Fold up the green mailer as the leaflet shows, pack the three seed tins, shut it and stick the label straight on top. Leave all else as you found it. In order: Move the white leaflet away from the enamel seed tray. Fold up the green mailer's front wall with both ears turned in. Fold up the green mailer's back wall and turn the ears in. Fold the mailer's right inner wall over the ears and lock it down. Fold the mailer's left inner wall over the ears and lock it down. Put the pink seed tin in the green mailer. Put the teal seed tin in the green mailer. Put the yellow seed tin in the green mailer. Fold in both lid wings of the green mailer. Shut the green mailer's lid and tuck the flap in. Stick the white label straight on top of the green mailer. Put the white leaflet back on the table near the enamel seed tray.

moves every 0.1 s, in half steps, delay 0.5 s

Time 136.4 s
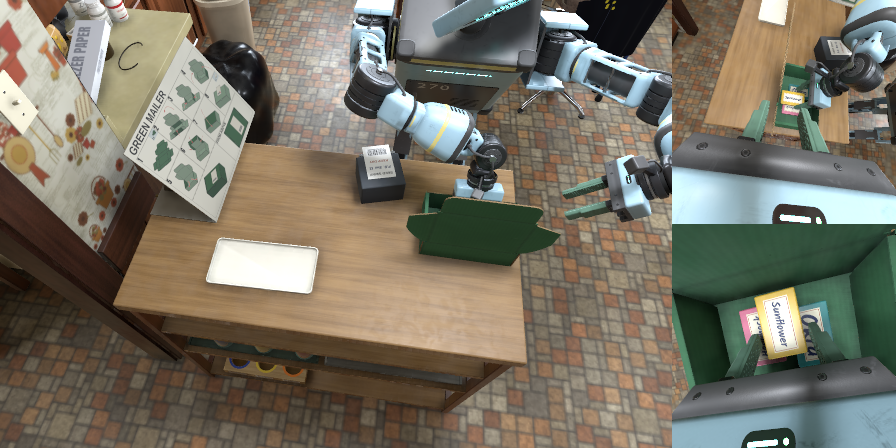C559 R581749391493590457401500516066e516676440 L611688368430571513518500598040e679675428

R493398502499490502494 L506498500501496498500
R482402505500470500500e451452523
R470438509502448501500e426474521 L502500501
R462464507502438501500e414494520
R462478509500436500500
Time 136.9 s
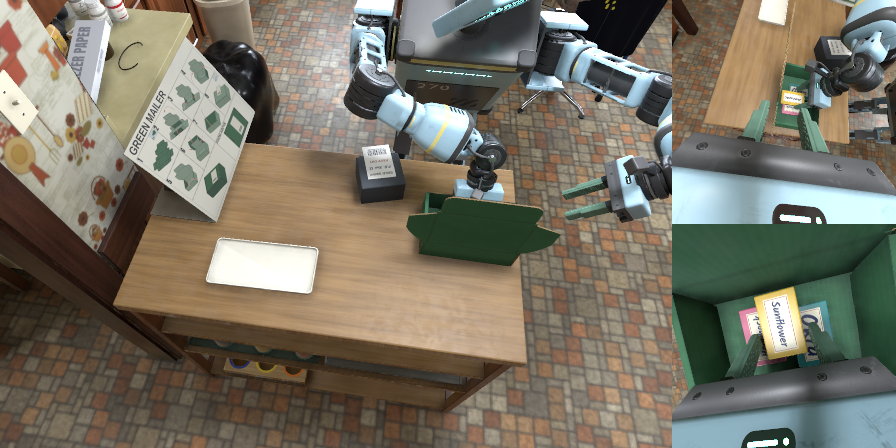C559 R581749391493590457401500516066e516677440 L611689368430571513518500598040e679675428

R465486512500436500500
R465488512502436501500
R465488512501436503500
R463488512499436502500e443524520
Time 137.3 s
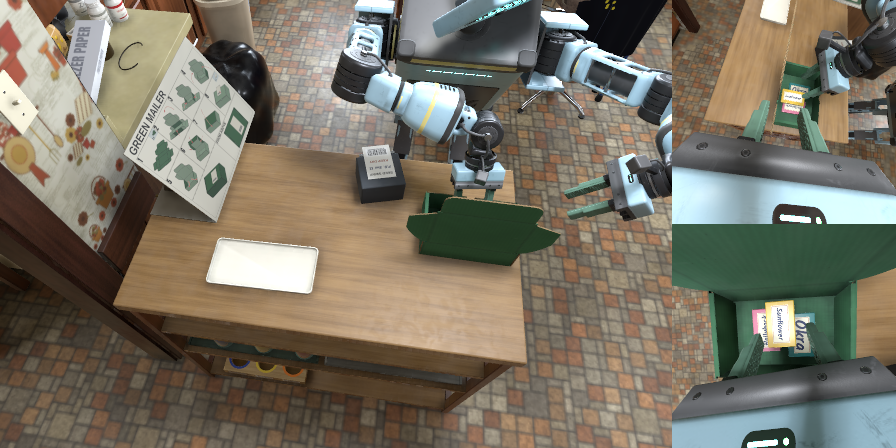C559 R577730392505590457401499488060e502668445 L612688368431571512516500599040e680675428

R462488513500436500500e448528519
R460488515500436500460e457528516 L497502501
R455486511501436498460 L487512502
R444482506500438494460 L474526502
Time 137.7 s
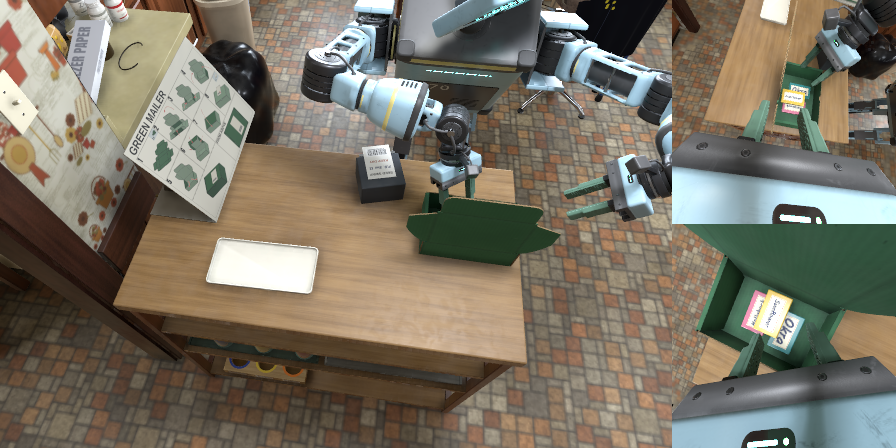C559 R569726394524590464417500444060e486674449 L612688368431571512516500599040e680675428

R423478491495450484471 L467534504e503508499
R405474475492466472500 L463536505
R397470462492484464500 L463536505
R398474450493494460500 L463538505
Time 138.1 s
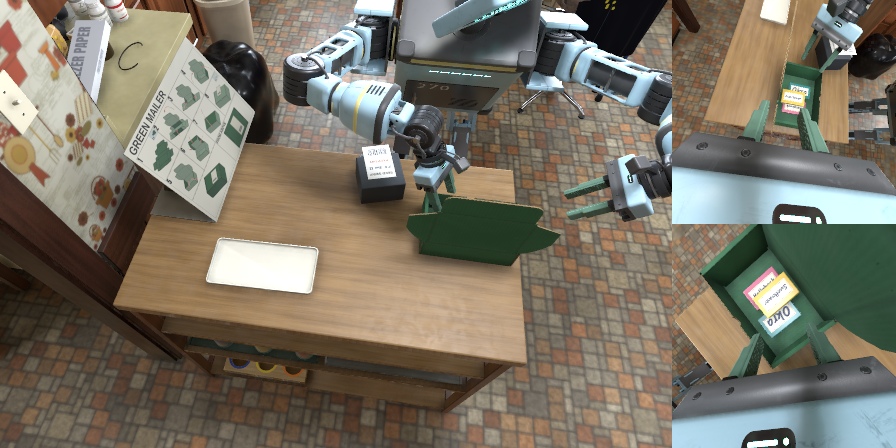C559 R560724397538590479452499412050e475680453 L612689369431571512516500599040e680676428

R418490426492498460500e487544509 L465536506
R451510409493500460500e522542475 L465536506
R515516419494500471500 L465538504
R566514443497500482500 L468534503500498500460
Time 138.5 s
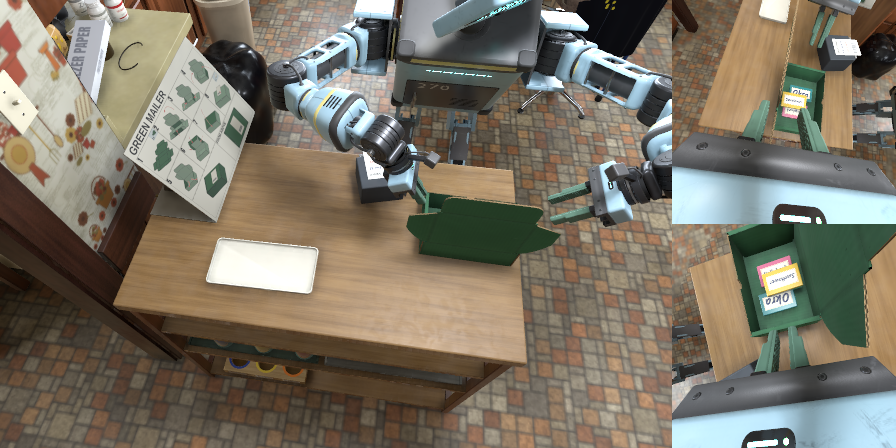C559 R545719395553584490481500402014e467687458 L606695369431571512516500599040e680677428

R561506473498502493500 L482522503
hold
R502498501 L497498501
hold
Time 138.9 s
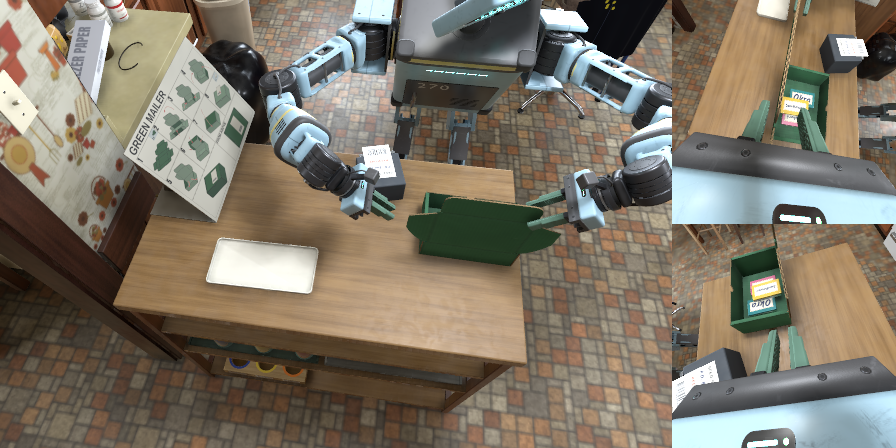C559 R528717378578561487483501401014e467699457 L596704371431571512516500599040e678681426

hold
hold
hold
hold
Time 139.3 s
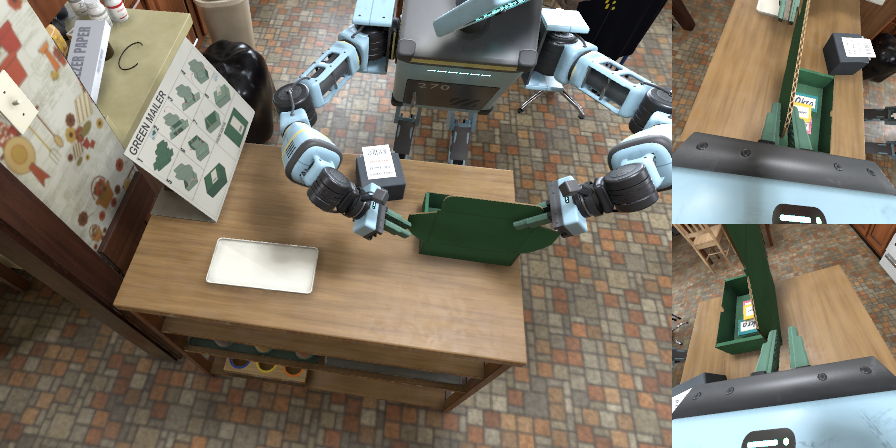C559 R537718373581557486483500401014e471701453 L593708371431571511516500599004e678683425

hold
hold
L502498501
hold
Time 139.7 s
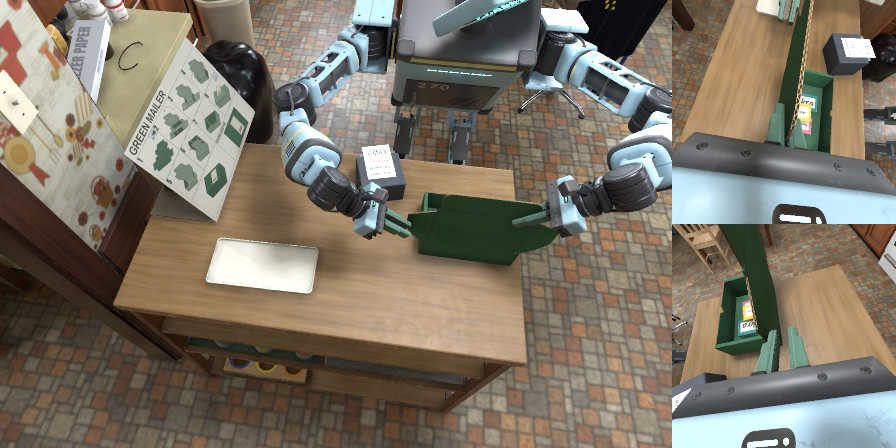C559 R537719373581557486483500402014e471701453 L593708371431571511516500599003e678683425

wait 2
R505500516500498500516 L501508498499500502500
R511502531500498500536 L501514498499498502500
R522502532 L501516498
R533500523501498498526e492494504
R546500512e504494495 Le506502500
R557500505500498500495
R566500495 L499516496
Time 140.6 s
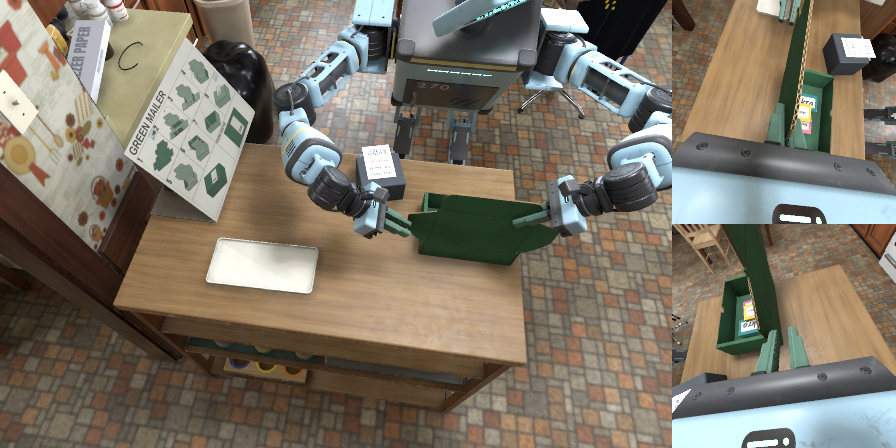C559 R538718374581558486483500401018e470701454 L593708371430571511516500599003e678683425

R567502485500500500474
R558502480
R546500479500502500461
R532500485
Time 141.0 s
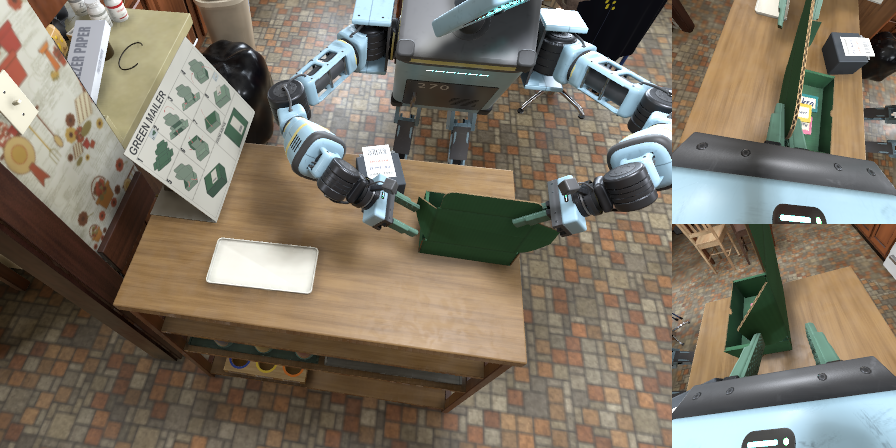C559 R545718380581557487484500401058e469701455 L593708372430571511516500599003e678682426

R521500492e513492491
R513502498
L496514499500498500523
R509512499 L496508499
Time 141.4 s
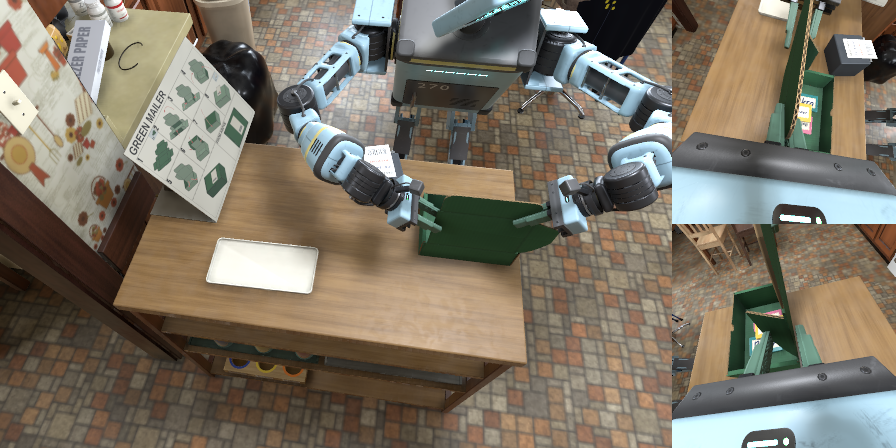C559 R557719378581557487485500401032e475701451 L593708371430571510514500599003e678682426

R504520499 L503494497
R496522501 L537474495501500504500
L573472487501500509488
L590480473501500511500e533510514
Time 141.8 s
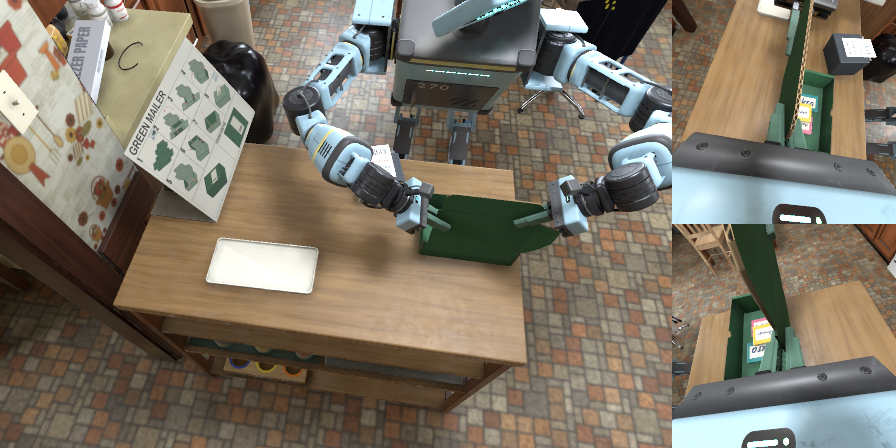C559 R560718376581557487485500401007e478700449 L593708371430571510515500599003e678682426

L585492463502500513500e520512508
L565520453502500515500e503526497
L546550452503500516500e489538488
L527578468503500511500e497546491
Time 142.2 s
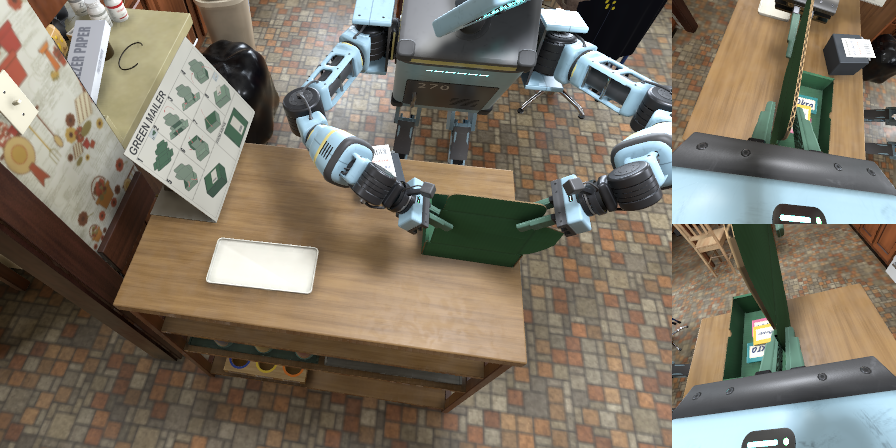C559 R561719377582556486484499401006e478701449 L599705371429570510515500599026e682683427

L513584491501500509517e516550503
R494522498 L504556520e535538515
L498524541500500500532e549518530
L486500544
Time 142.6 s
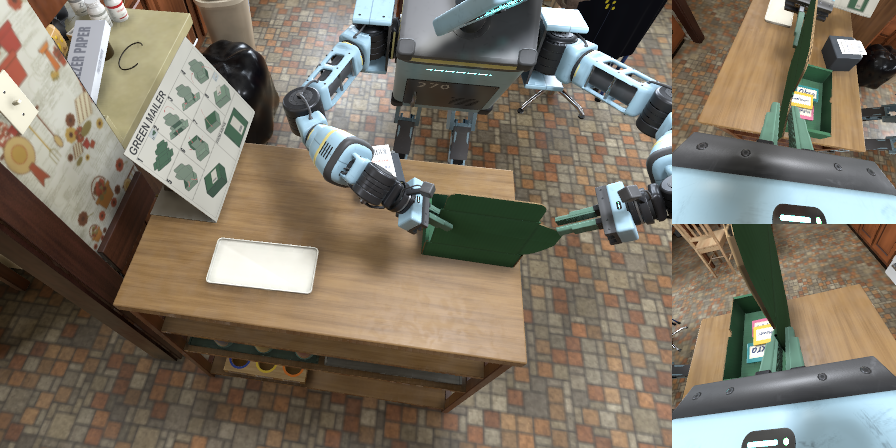C559 R561719377582556486484499401006e478701449 L615707363422562511515501599014e684688427

L474500536500500500514
L459500525
L446500519502502501494
L435500513
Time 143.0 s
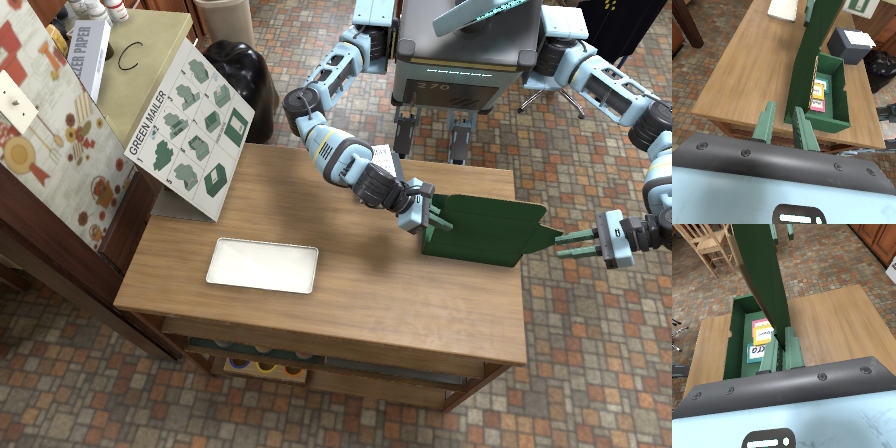C559 R561719377582555487485499401006e478701449 L618720363419557512515500599037e690696430

L431500506500500500480e477492487
L440500498
L452500492500498500462
L466502494
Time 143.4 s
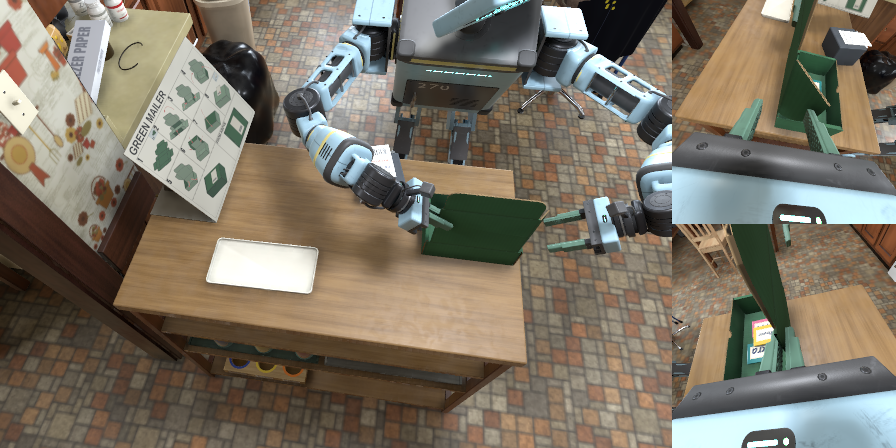C559 R561719377582555487485499401006e478701449 L613720370419557511514501599058e693696432

L479502502
L487502502
hold
L490502499500498500500
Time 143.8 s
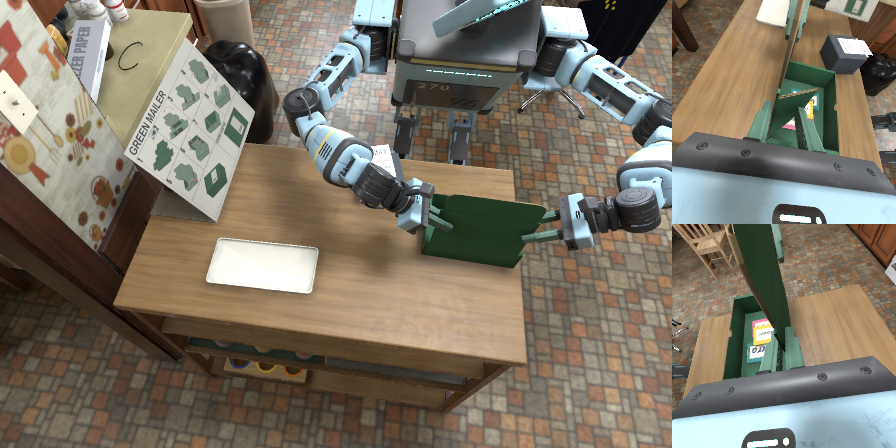C559 R561719376582555486484499401006e477701449 L600720372419557512515501599032e688695429

hold
hold
R501520496 L493502502500496500519
R501518496 L499502510500496500539
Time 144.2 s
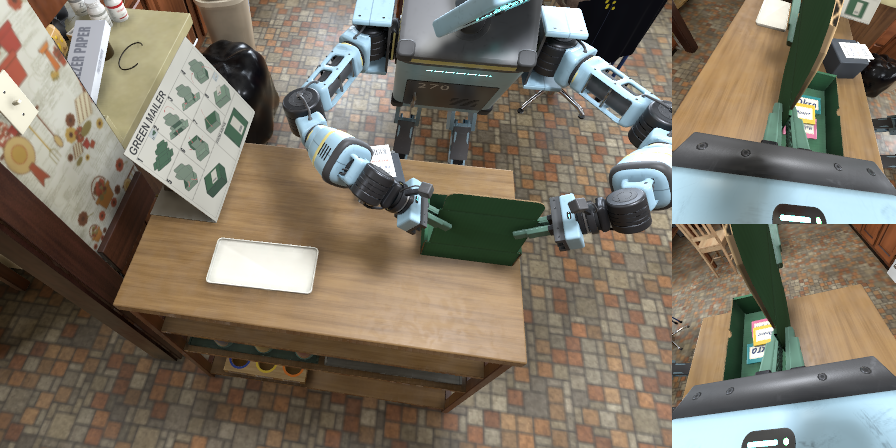C559 R561719377582555487485499401006e477701449 L597720372419557512516500599007e686696427

R499516497 L514502517
R499514497 L531498516
L561474500495500494500
L584446480489500488468e525464520
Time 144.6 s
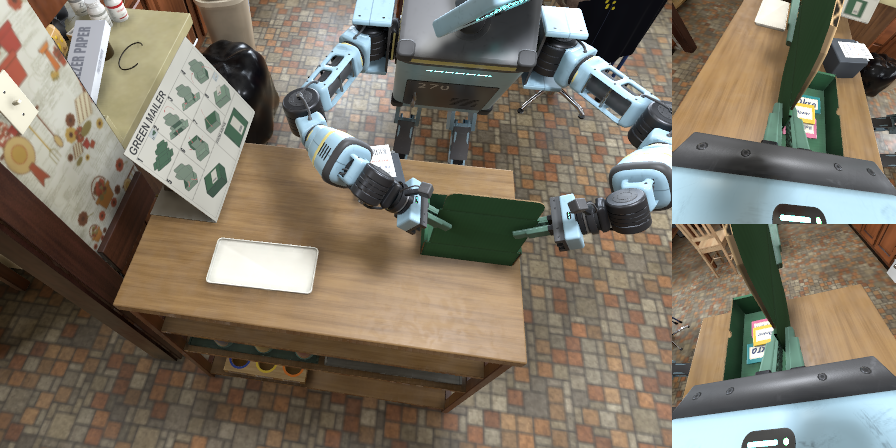C559 R561719377582555487485499401006e477701449 L597720372419557513516500599008e686696427

L566422456481498480500e491440501
L523416438477496472500e453428483
L469424444477496468500
L433438460479496466500
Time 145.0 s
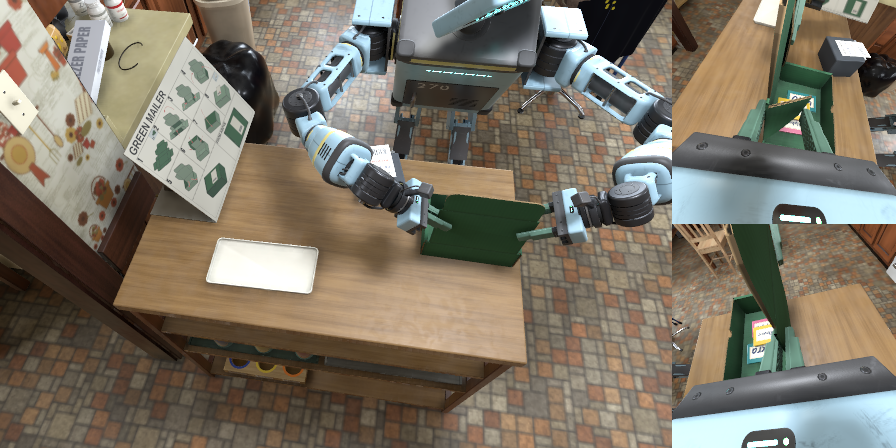C559 R561719377582555487485499401006e477701449 L600719375419558512515501599046e690696430

L405460487485494468500
L389476507490494472500e410444487
L381486518491494474500e403448489
L389486520493494477516e401452495
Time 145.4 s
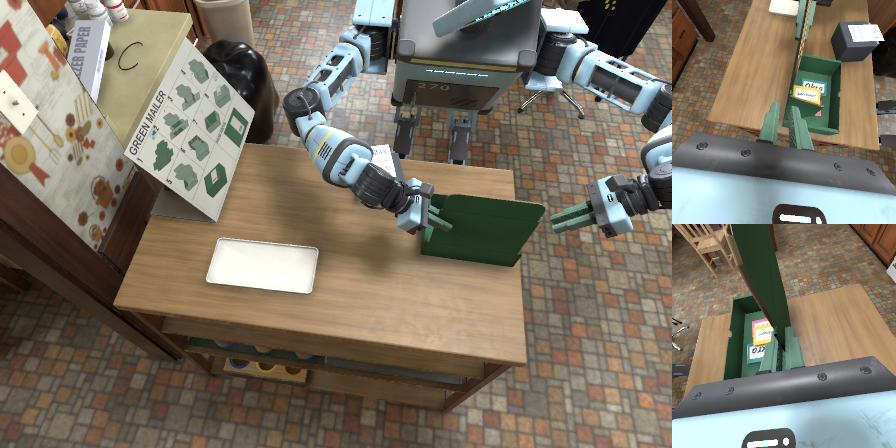C559 R561719376582556487485499401006e478701449 L609701364432573499514514598014e684681429

L432488523496496486500
L481494528499500496528
L506504527503500499500
L506514527504500499506
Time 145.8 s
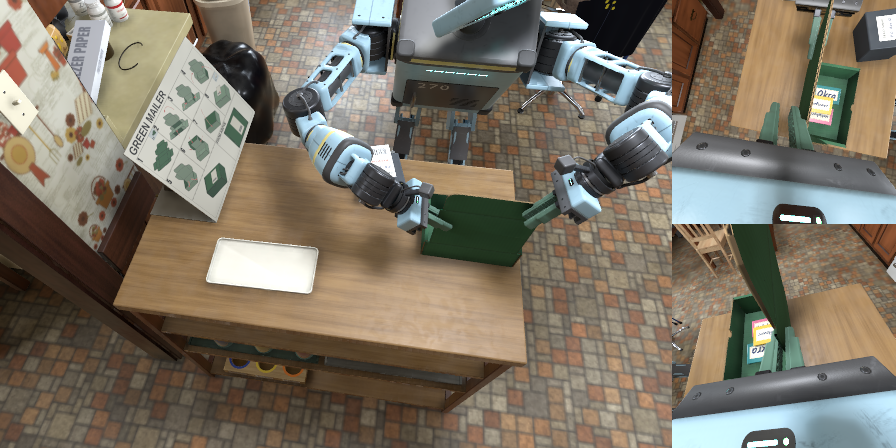C559 R561719376582556487485499401006e478701449 L587694365449586490515520597014e664669425

L505530531508502500500
L504546535511502499500
L504556528513500498500
L502558520516500497492e508518494
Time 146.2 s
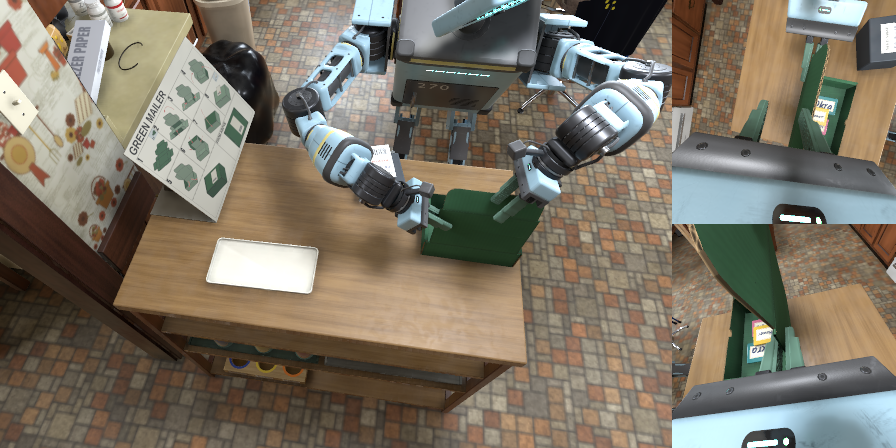C559 R561719377582556487486498401006e478701449 L578693370456589487514521597047e659664426

L501552511518502497500
R497512497504504501519 L499544504518502497500
R496506501 L499530502513502498500
R496498507504502501536
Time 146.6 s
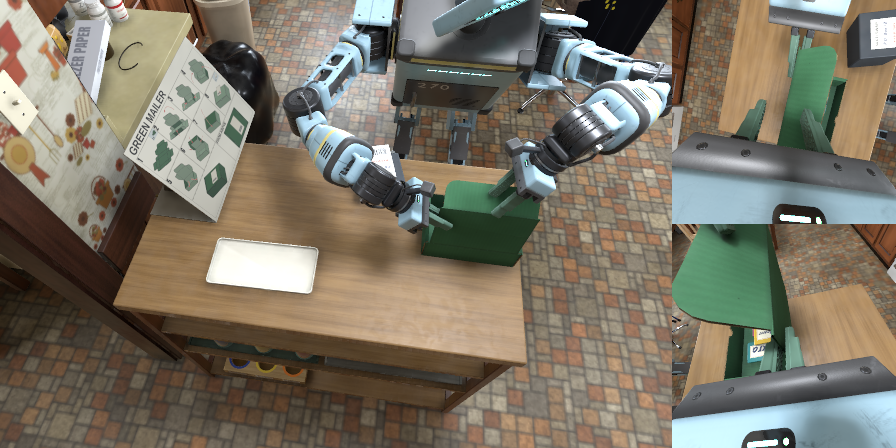C559 R561719377582556487486498401006e478701449 L579698376456589491514517598049e663666426

R490490518
R478492529501500503500
R444482531503500511500e460472529
R418474535505500525500e458450533
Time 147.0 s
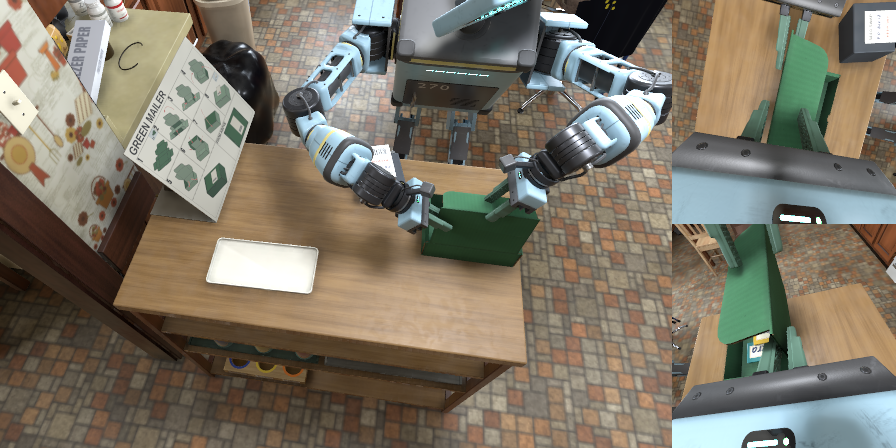C559 R561720377581556487485499401018e478701449 L580706378458591502515505599041e663670424

R446504552506500542500
R492550567509500553500
R516590557509500551500
R519600539508500542500e524484482 L501508498
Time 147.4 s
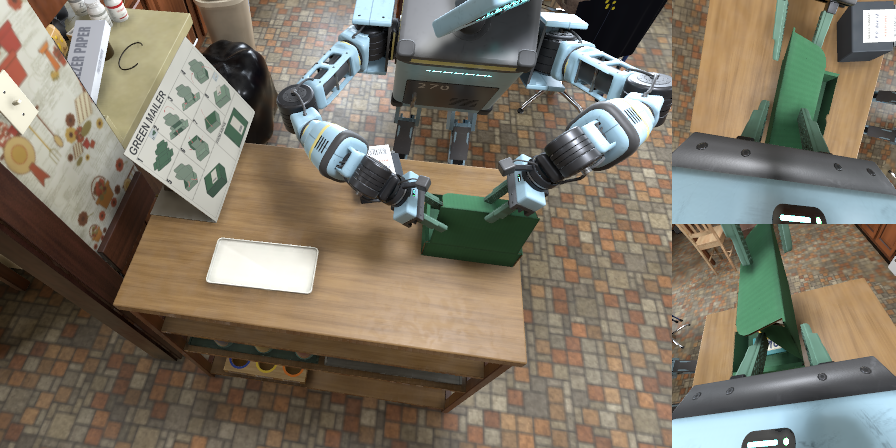C559 R555717382579560487484500401047e471698453 L580707378458591503515504599041e662671424

R511568520505500525500
R505522506
hold
hold
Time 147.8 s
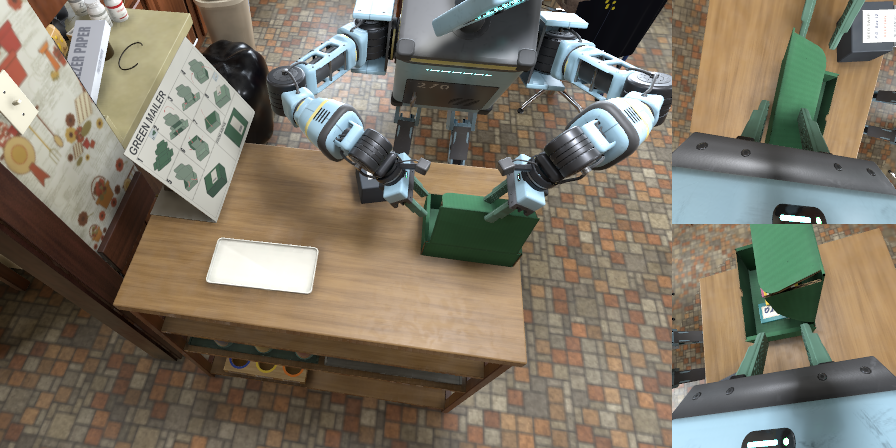C559 R550725394555583491484500401047e469690456 L580707378458591503515504599041e662670424

hold
R507518498499500502500
R513536498
R511542499
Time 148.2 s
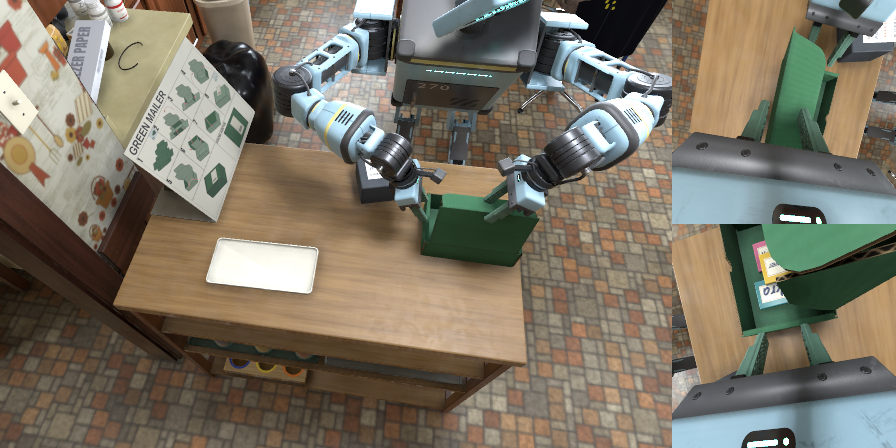C559 R551734397545589493484500401047e471688454 L580707378458591503515504599041e662671424

R503532499500502500500 L501508503
R498520499 L506518523
L512528543500504500505
L513538552497504501500
L514546550496502501504e550508513
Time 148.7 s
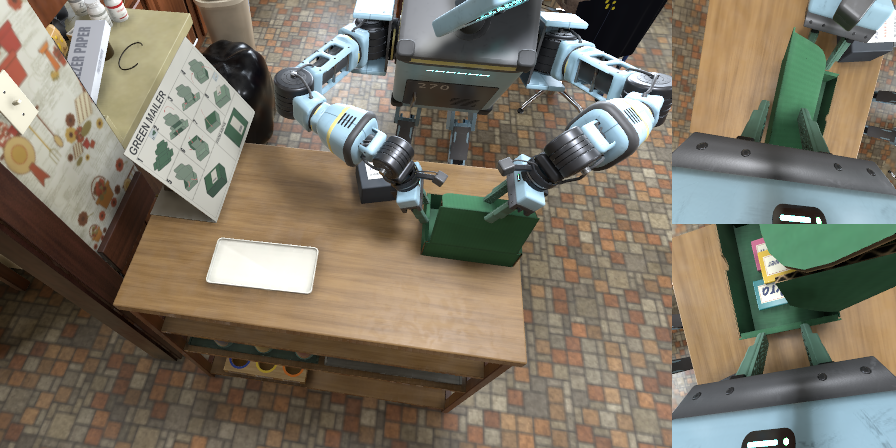C559 R553739397544589493484500401047e472691453 L580707378458591503515504599041e662670424

L511552545489500501500e549504517
L508552540480500502497e548502519
L508546530478500504500
L507536519479500502500
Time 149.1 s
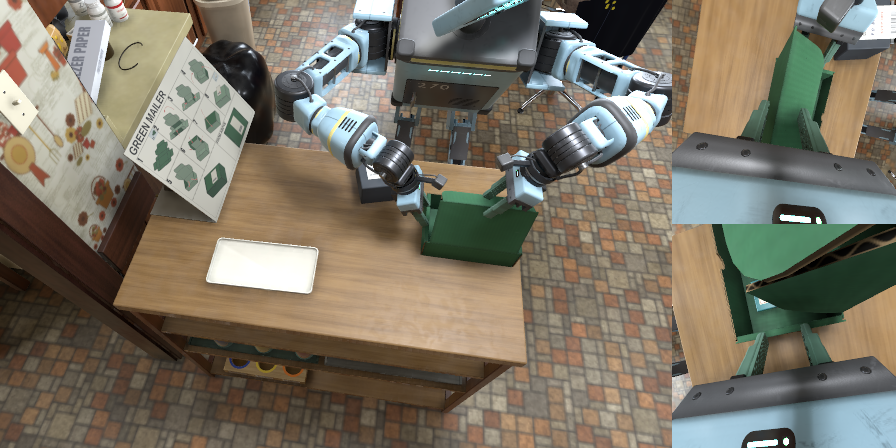C559 R553739397546589492483500401046e472692453 L581710385458590503516504599046e669672425

L506532514479500502500
L504532514478500504496
L505542516472500504500
L505550516467500504500
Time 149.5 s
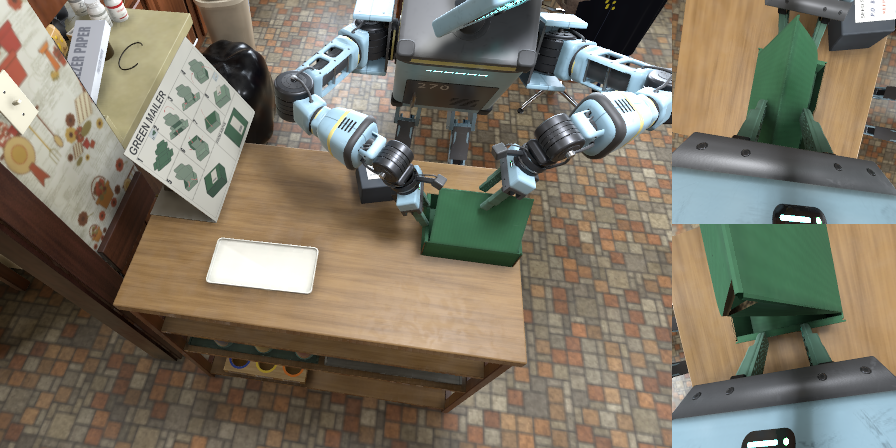C559 R553739397546589492483500401046e472692453 L583719395456589493516515597045e679672429

L507556513465498504500
L505552510467498504500
L503538505485500502500
L503524505504500499521e499504497
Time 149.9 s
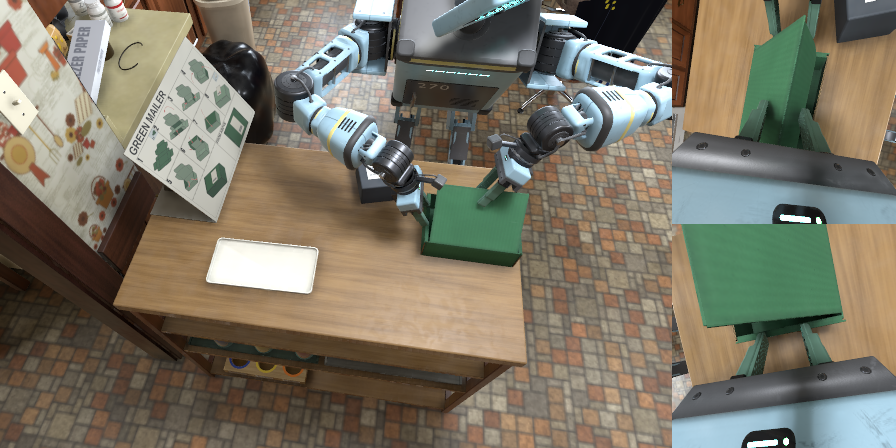C559 R553739397546588492483500401046e472692453 L583724399454586480516530594043e683672431

L503518509513500498500e497492501
L505520516518500497523e500500500
L504522520524500497500e496500499
L504524520529500494500e493502496
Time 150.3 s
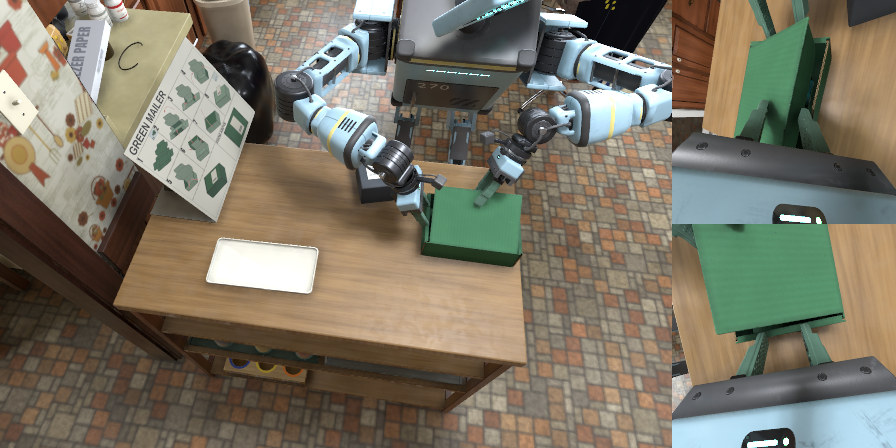C559 R553739397546588492483500401046e472692453 L584734403450576458514555582043e687676432

L501528517531500495500e488506492
L501528511528500496500
L501520504518500497500
hold
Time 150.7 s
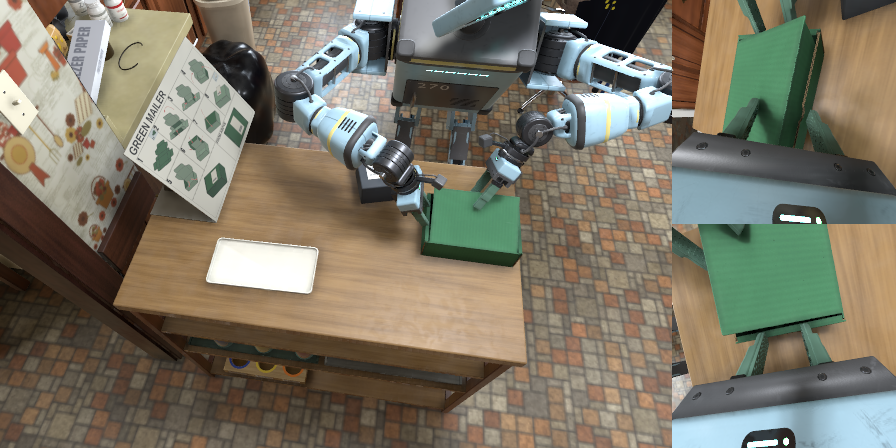C559 R553739397546589492483500401046e472692453 L585738406451580466515546587069e687676432

hold
R499508497 L502468494503500497500
R499496497 L506434487504500493511
R501484498 L513430466505498483500
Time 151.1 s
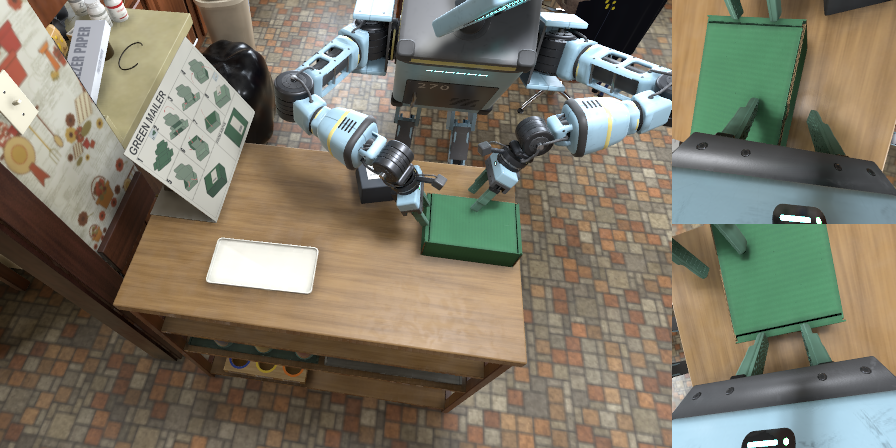C559 R553739397546588492483500401046e472692453 L585742409454587481515529594069e685677431

R500472500 L520452448510496474500
R500470500e504478501 L523466438511494470500e453468490
R498472499 L525476439511494470500e447472488
R500470500 L527478439511496470500
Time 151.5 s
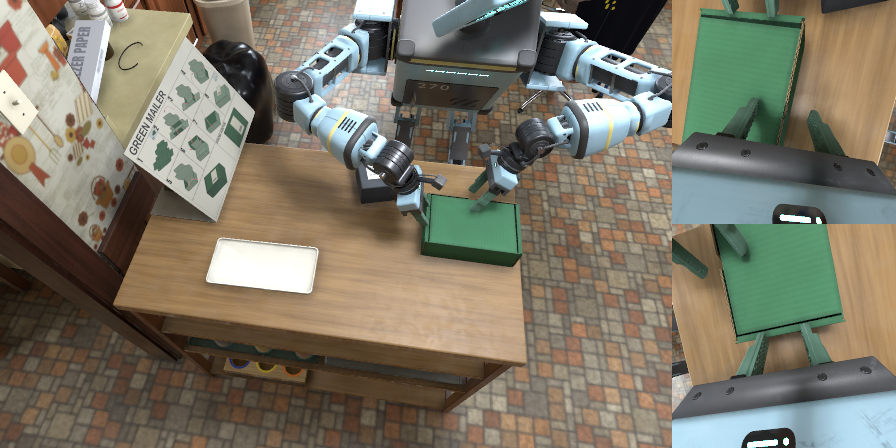C559 R553739397545589493483500401046e472691453 L586738409456588484516525595071e685674431

R500472500 L526480443509496471500
R500484500 L515488465506496481500
hold
R500500500
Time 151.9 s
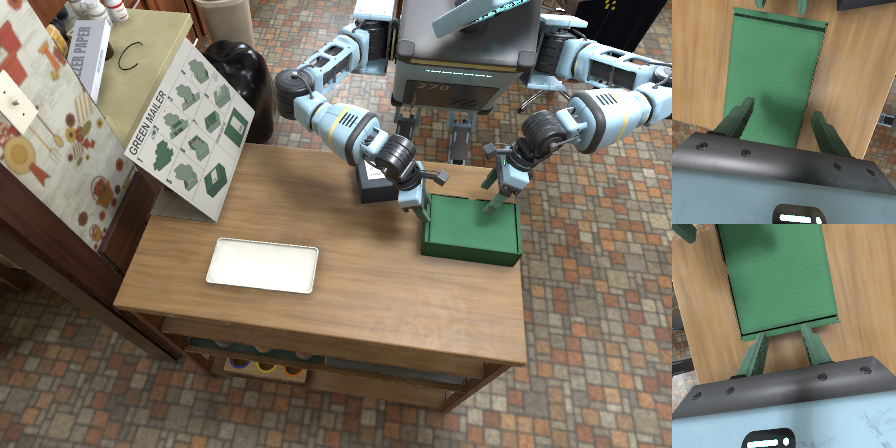C559 R553735397545589492483500401047e473689453 L589729399471595489517517597080e679669430

L500500500
B499500500
B493499500
B482498500
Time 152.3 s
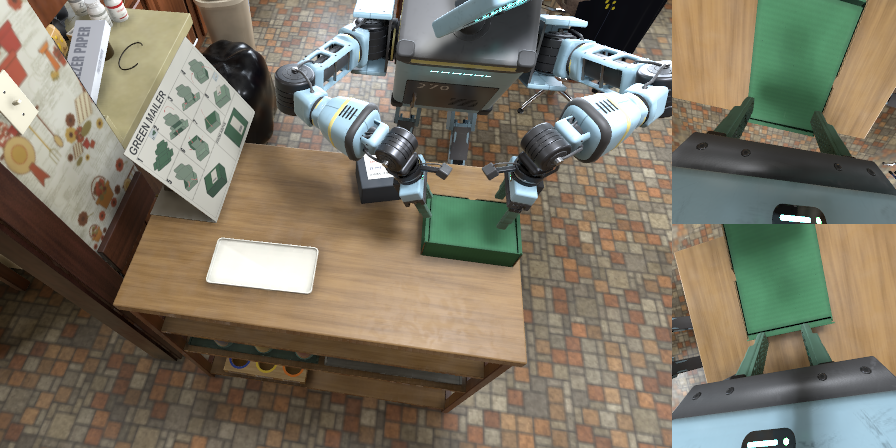C559 R553729397544589492483500401047e473686453 L594725388490599495516507598080e668666427

B469496500
B456495500
B447493500
B441493499
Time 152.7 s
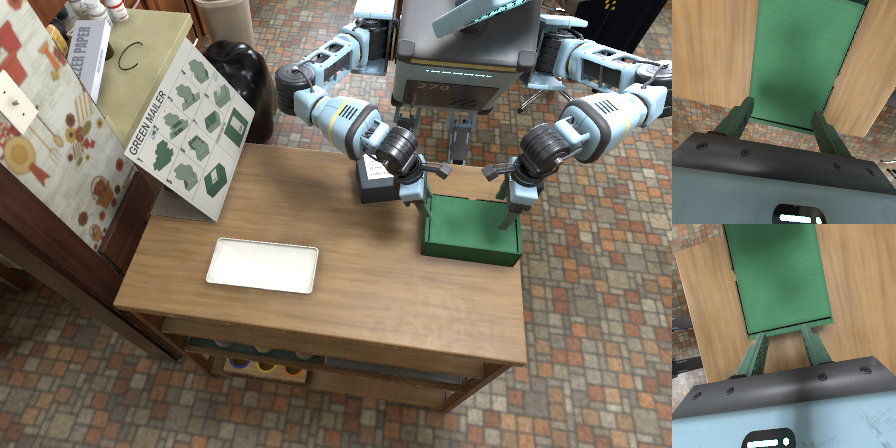C559 R553729397544589492483500401047e473686454 L594725388490599495516507598080e668666428

B438492499
B438492500
B441493500
B447494500
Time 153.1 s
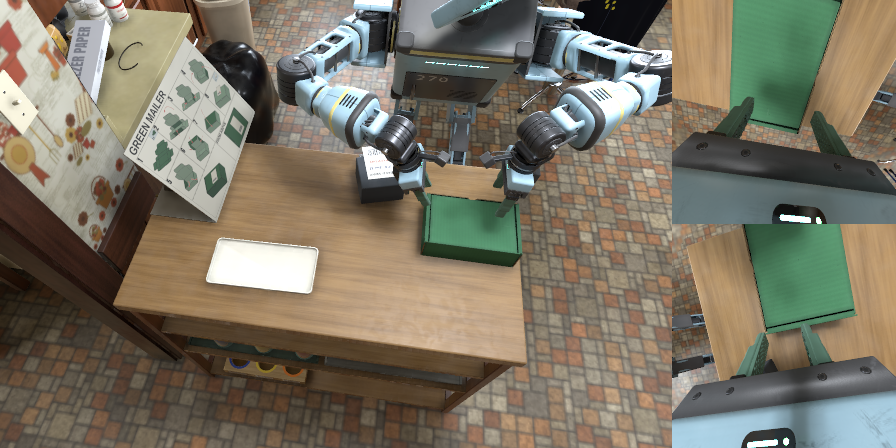C559 R554730408544589493483500401047e473686466 L595725400490599495516506598080e668666440

B455495500
B466496500
B479497499
B492499500
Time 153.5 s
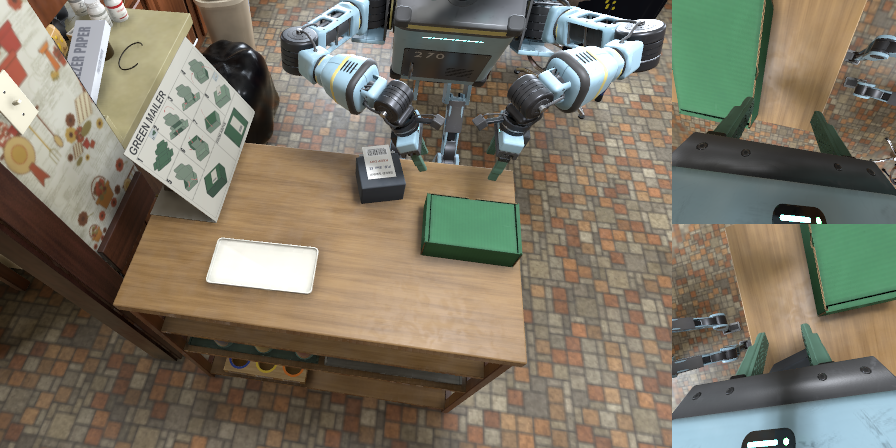C559 R554729436544589492483500401047e474686492 L595725427490599495516507598080e669666466

hold
hold
hold
hold
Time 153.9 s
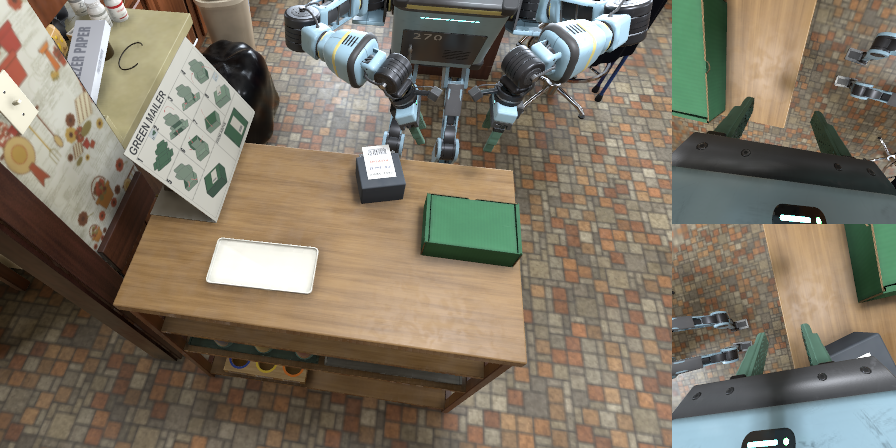C559 R555729456544589492483499401047e475686513 L596724448490599494516507598080e670666486

hold
hold
hold
R487462500491498501479
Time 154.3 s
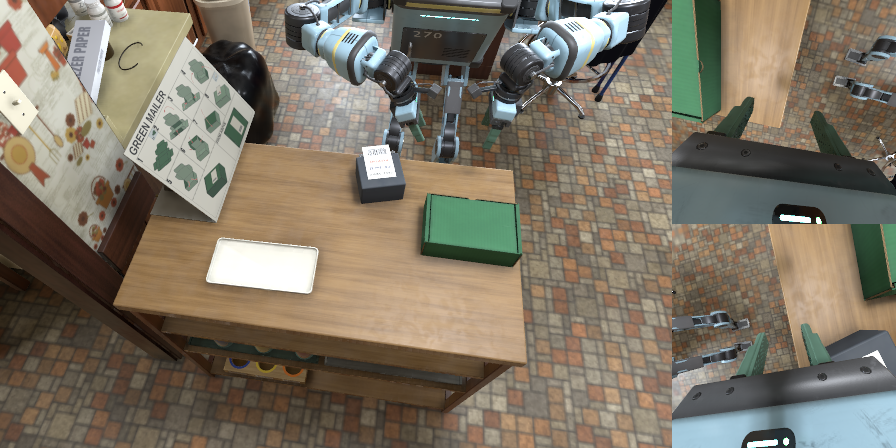C559 R555730457544589492483500401047e475686515 L596725449490599495516507598080e670666488

R470432503478496504500
R448450505462494509500
R430492503450492512500e432492565
R422512503444490512500
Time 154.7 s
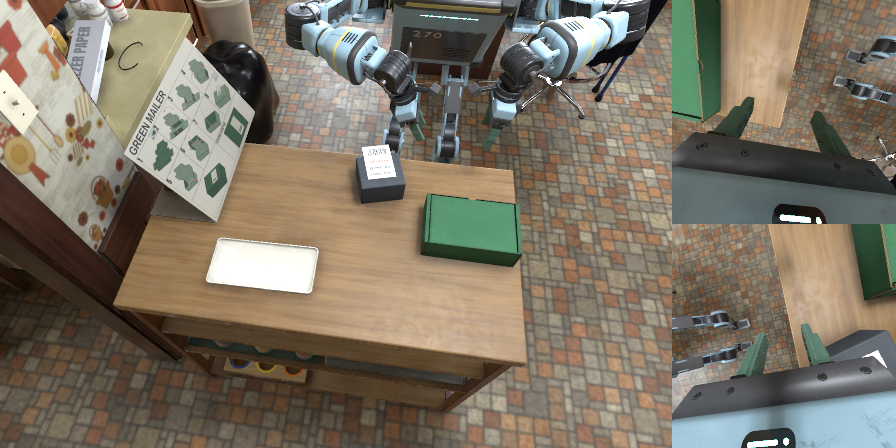C559 R555729458544589492483500401047e475686515 L596725449490599495516507598080e670666488

R419516504441490513500
R422516507443490514500
R422512507444490512500
R422512507444490512500
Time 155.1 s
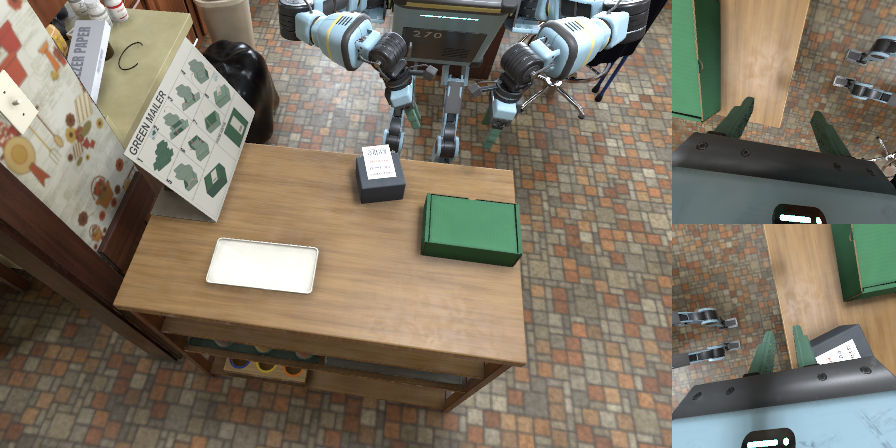C559 R547720458541588475487479403026e465682524 L596725449490599495516507598080e670666488

R429512507446492513500
R456506505466494508500
hold
hold
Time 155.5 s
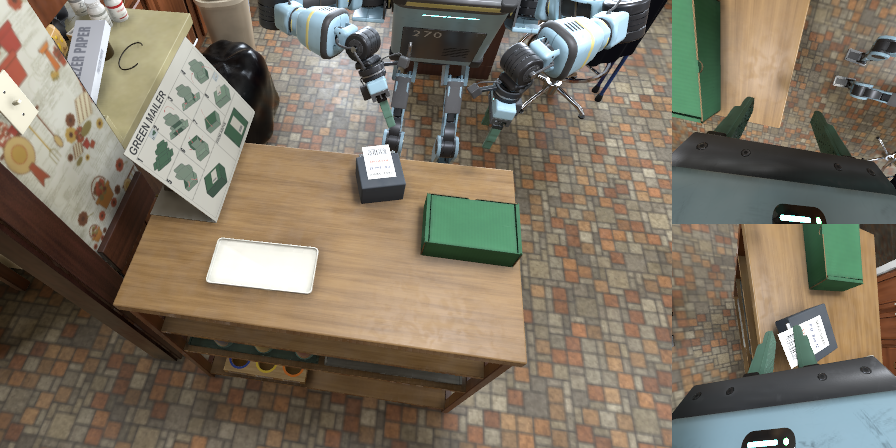C559 R532723459536576446496444418026e453687538 L596725449490599495516507598080e670666488

hold
hold
hold
R502516494484500497500
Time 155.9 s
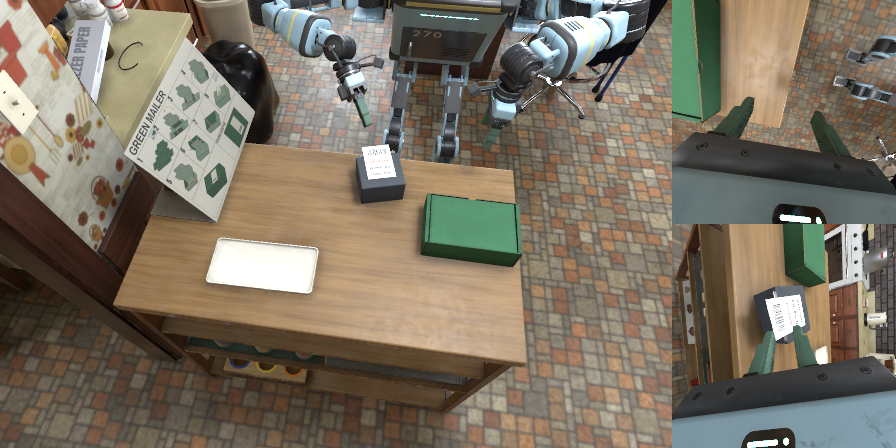C559 R518725461535555424507418443026e444696556 L596725449490599495516507598080e670666488

R504532489468500496500
R503538490464500495500e495564517
R502532492464500495500e499572516
R502532486466500496500e506570508
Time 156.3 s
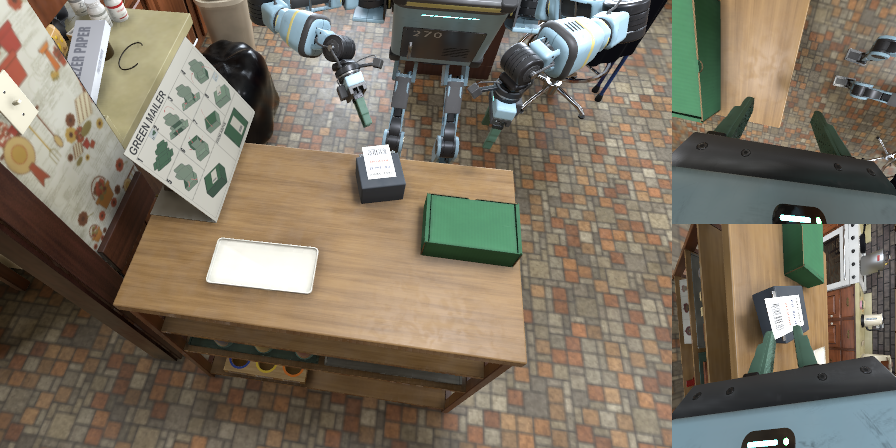C559 R518725461535556424507418443026e444695556 L596725449490599495516507598080e670666488

R508530475468500496500
R513528466476500497500
R514518467
R512508474496500501474
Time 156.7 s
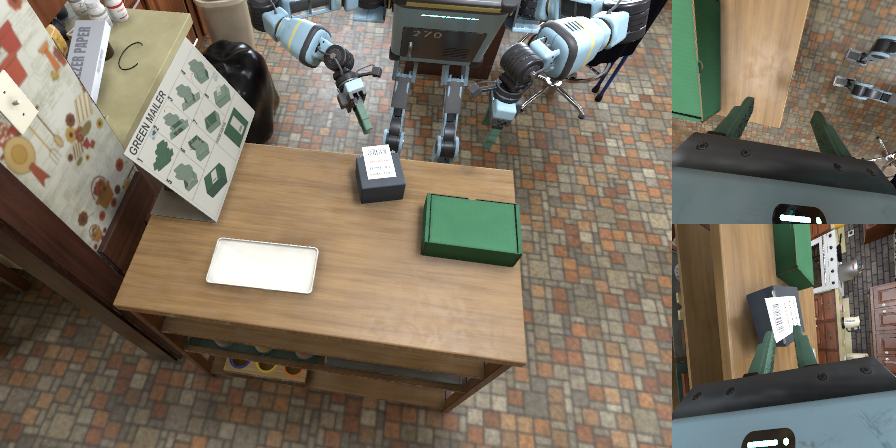C559 R518732459536538415504408461026e443707559 L596725449490599495516507598080e670666488

R506502487
R501500496
hold
hold
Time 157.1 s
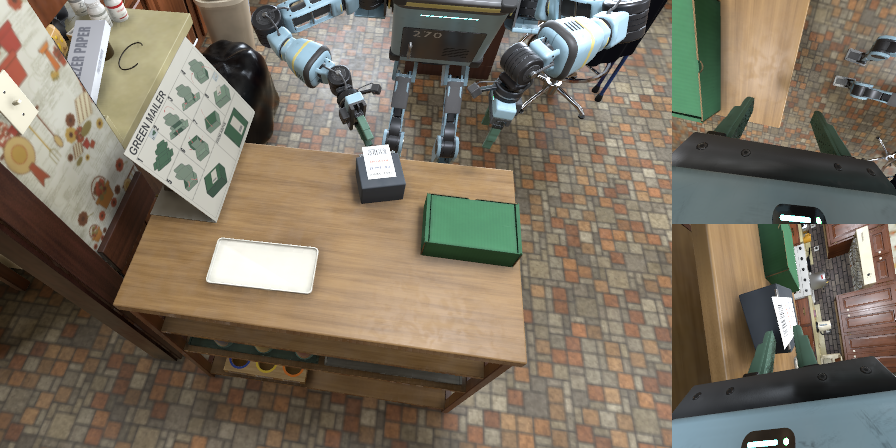C559 R520737454537520409502402479026e445718558 L596725449490599495516507598080e670666488

hold
hold
R500462506
R508420509504502501500
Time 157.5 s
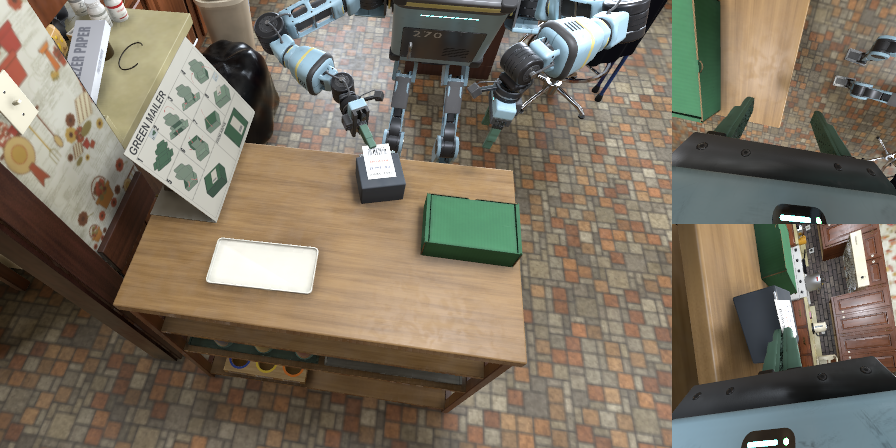C559 R522737451537517409502402482000e447720554 L596725449490599495516507598080e670666488

R539418502502508501500
R576450492502512501500e534494418
R605478486502514501500e559516391
R616494490500514500500e582530383
